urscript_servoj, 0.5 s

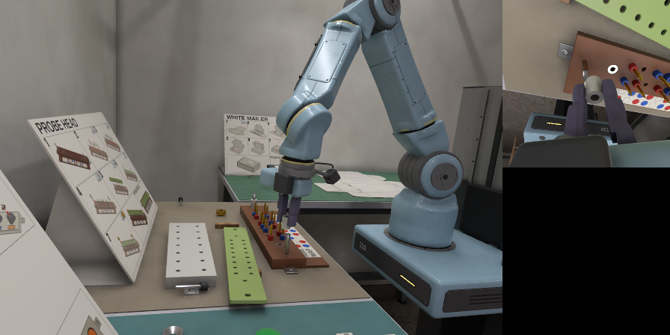R joints 7 26 30 123 -38 42 2, 454 110 95, 3 -4 -100, 49 -87 5, 17. Torso joints 448. Base. Camera 680 713 306, -22 -96 -17, -97 22 7
servoj([0.1257, 0.4513, 0.5267, 2.1505, -0.6608, 0.7373, 0.0396])
rq_move(196)
set_torso([0.448])
set_base([0.000, 0.000, 0.0000])

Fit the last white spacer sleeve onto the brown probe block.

servoj([0.1080, 0.4598, 0.5238, 2.1607, -0.6638, 0.7212, 0.0595])
rq_move(255)
